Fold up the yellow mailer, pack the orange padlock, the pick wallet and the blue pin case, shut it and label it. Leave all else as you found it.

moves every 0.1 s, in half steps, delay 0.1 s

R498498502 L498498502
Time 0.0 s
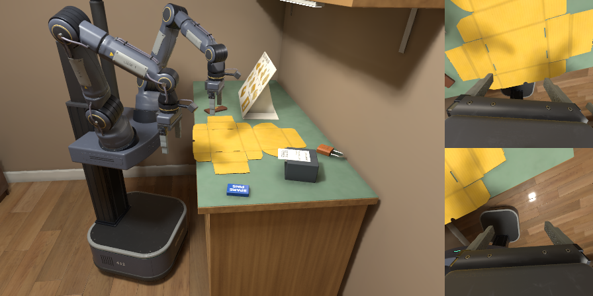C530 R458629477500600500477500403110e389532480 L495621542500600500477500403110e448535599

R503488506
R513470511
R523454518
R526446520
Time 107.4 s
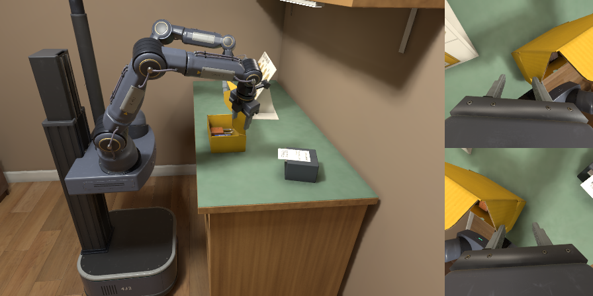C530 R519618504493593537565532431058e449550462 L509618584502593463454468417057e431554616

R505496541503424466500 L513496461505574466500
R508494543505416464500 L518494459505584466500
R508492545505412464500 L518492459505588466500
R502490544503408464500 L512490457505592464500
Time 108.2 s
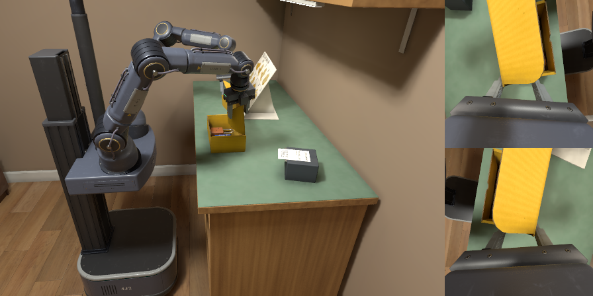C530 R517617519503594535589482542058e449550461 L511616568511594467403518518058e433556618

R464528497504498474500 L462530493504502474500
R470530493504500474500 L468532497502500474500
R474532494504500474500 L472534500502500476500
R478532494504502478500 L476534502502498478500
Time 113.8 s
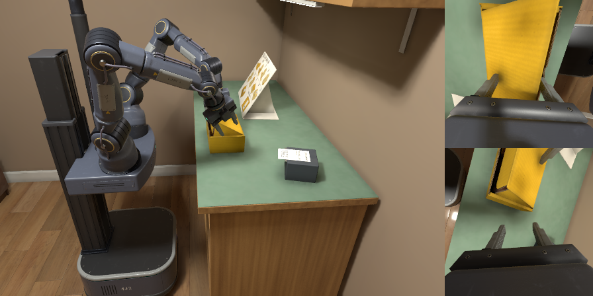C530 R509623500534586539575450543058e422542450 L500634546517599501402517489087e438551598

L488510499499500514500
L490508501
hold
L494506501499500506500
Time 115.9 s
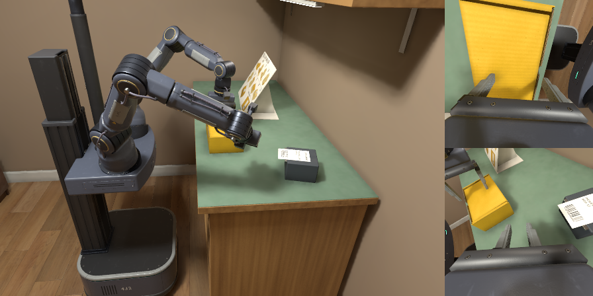C530 R525629484519562576591519462031e444557439 L497637546489599499401489489102e447559597

R528506476539538539500
R530504476539540539500
R530506474539540539500
R532506475537540539500
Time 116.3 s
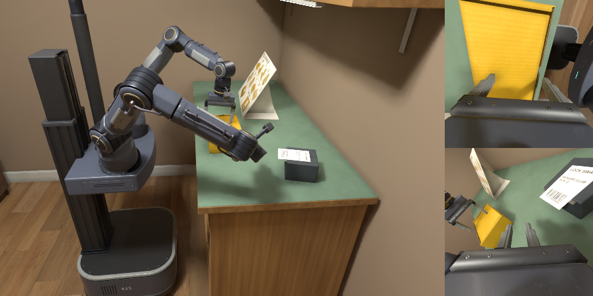C530 R532630479527545585566556450027e449564434 L497637546489599499401489489102e447559597

R534508477537538541500
R534508479539538539500
R536510479539540539500
R538512481539540539500
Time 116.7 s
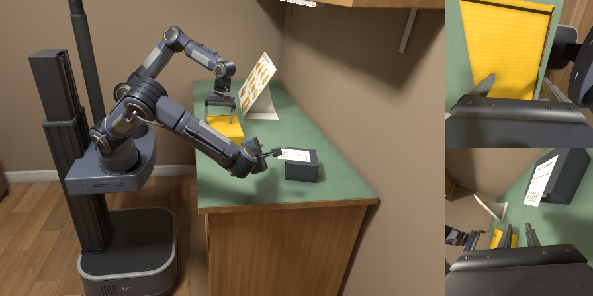C530 R539632473540531586531584456027e451570431 L497637546489599499401489489102e447559597

R537514485537538539500
R533516495531534533500
R526516504524526524500
R517512509513514513500
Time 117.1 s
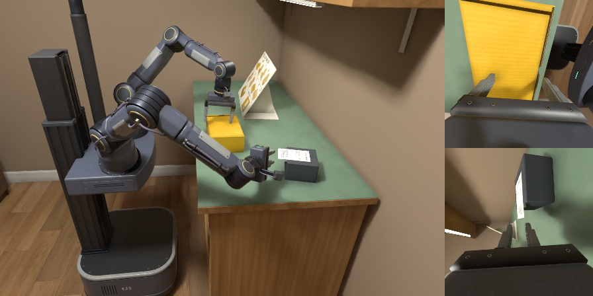C530 R547635470556522580495597477027e453573429 L497637546489599499401489489102e447559597

R511508509
R505502506
R500500504
hold
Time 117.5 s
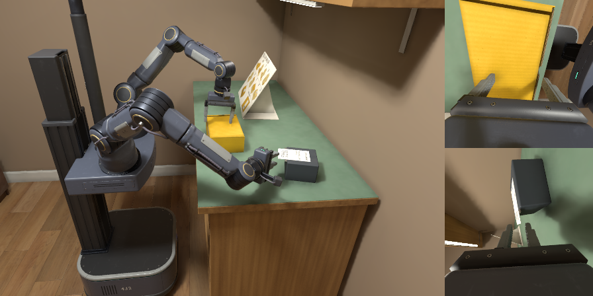C530 R551637471560521577487598484027e455575429 L497637546489599499401489489102e447559597

hold
R511504515 L498490502
R522508528 L498474502e504504502
R523508532 L498462502
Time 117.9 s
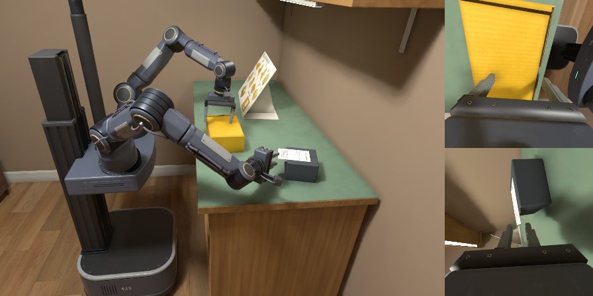C530 R551638472560521577488598483027e456576429 L497637546488599499401488489103e447558597

R516504523500500500473 L497460506500500502500
R507500513 L499462514
L502468522500496500496
R498488504 L505476531502480498500
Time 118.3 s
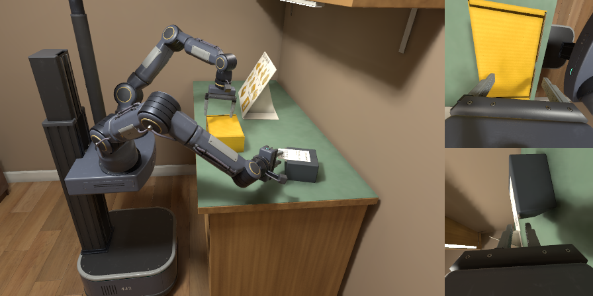C530 R555639477560521578487598484027e459578431 L498629547487599499401487489103e446557598

R498476502 L507484535502462498483
R498460502 L507488537502450498500
R498444502 L509492539504442496471
R496426502 L509496539506438497500
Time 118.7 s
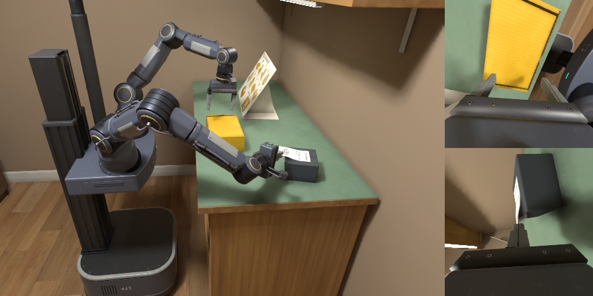C530 R556635477560521578487598484000e458575432 L500625554489599497407488465090e442555600

R498418500 L509498539504436496485
R498446502 L509500539504438496500
R498478502 L509500541504438494487
L509502539504438496500
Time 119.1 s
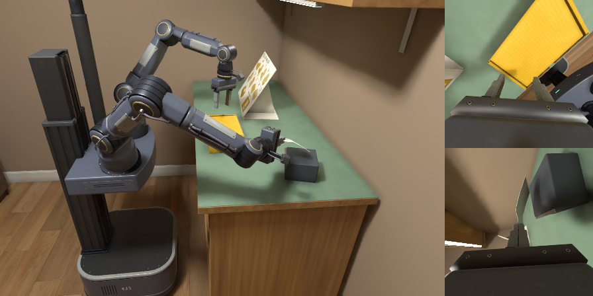C530 R555621477560521578487598483000e453568434 L502625562493600496432492427061e438552602

L509500539504438496488
L509500537504438496500
L507500533504438494487
L506500527506438497500
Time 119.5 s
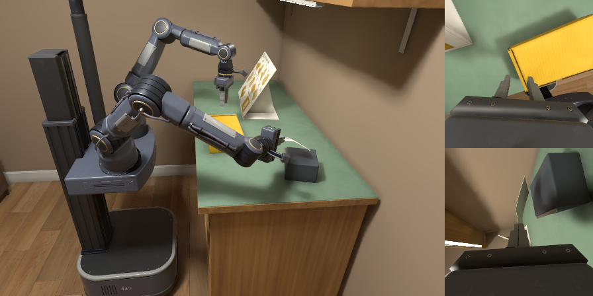C530 R555621477560521578487598484000e453568434 L504625570497600497472496404036e435550602

L504500520504444496500
L501500512502464498500
hold
hold
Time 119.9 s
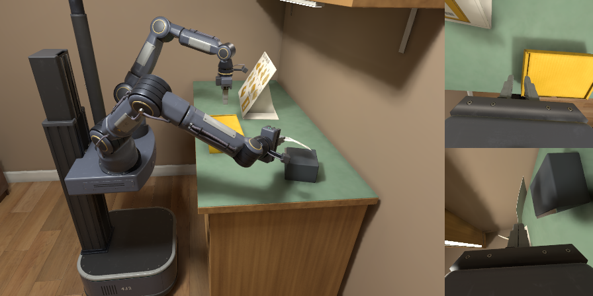C530 R555621477560521578487598484000e453568434 L505626574500600500511500401023e433549601

hold
R476496520
R450494542502496500500
R426494562506492503500
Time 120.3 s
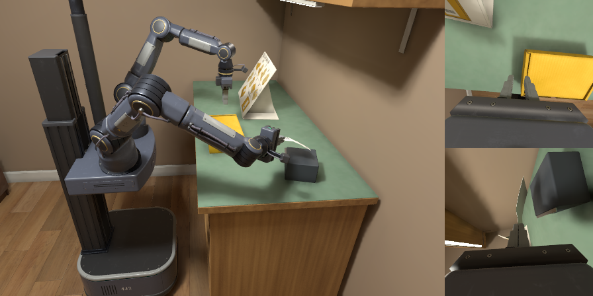C530 R554621479560521578487598484000e452567435 L505626574500600500511500401023e433549601

R415494573508488503500
R407494580508486501500
R407494580508486501500
R407494580510486503500
